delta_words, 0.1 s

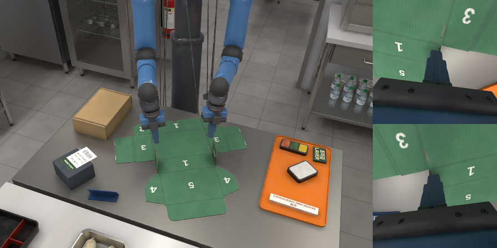R -93 1009 1058, 12 99 -9, 98 -10 18, 0. L 132 1009 1099, -8 99 -13, 98 11 18, 0. Base. Camera 1111, 2 66 75, 100 -3 0

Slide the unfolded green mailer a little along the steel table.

R left 27 down 25 away 26 tipleft 4 L right 16 down 25 away 36 tipaway 1 tipright 4 open 1 B500500500
